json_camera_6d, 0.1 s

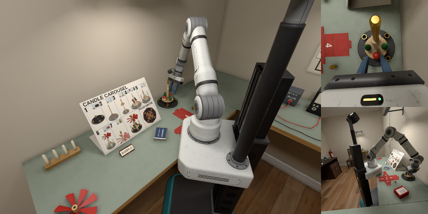R 88 -118 1273, -27 91 31, -71 -41 58, 34. Base. Camera 725, -1 -82 -58
{"arm": {"position": [0.088, -0.118, 1.273], "rotation": [-0.656, 0.067, -0.752, -0.706, -0.406, 0.581], "gripper": 0.034}, "base": [0.000, 0.000, 0.000]}

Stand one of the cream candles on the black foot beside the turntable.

{"arm": {"position": [0.106, -0.122, 1.239], "rotation": [-0.652, 0.075, -0.754, -0.712, -0.401, 0.576], "gripper": 0.034}, "base": [0.000, 0.000, 0.000]}
